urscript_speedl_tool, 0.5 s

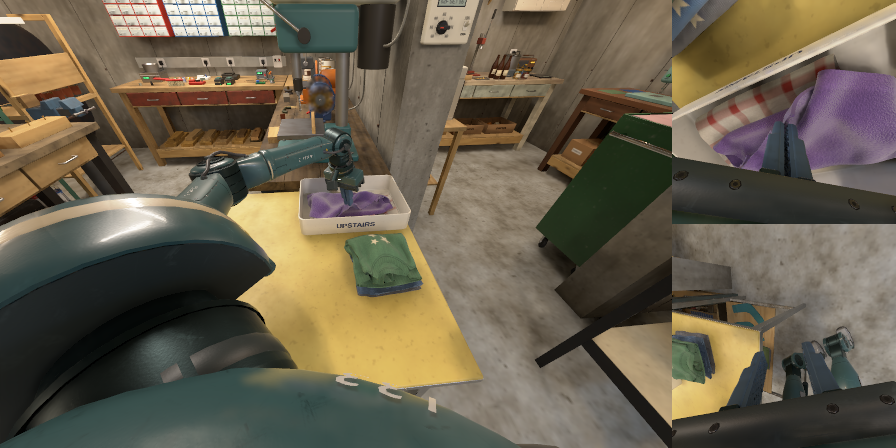R 370 322 -10, -5 93 37, 37 36 -85, 42. L 40 433 608, 18 98 12, -83 9 55, 3. Base. Head 45 41. Camera 1341, 0 66 75, 100 0 0

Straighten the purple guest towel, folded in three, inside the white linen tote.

speedl(in_tool([0.000, 0.000, 0.000, 0.00, 0.00, 0.00]), a=5) # right
rq_move(158) # right
speedl(in_tool([-0.005, -0.005, -0.011, 0.02, -0.02, -0.03]), a=5) # left
rq_move(255) # left
set_base([0.000, 0.000, 0.000])
set_head([0.00, 0.00])
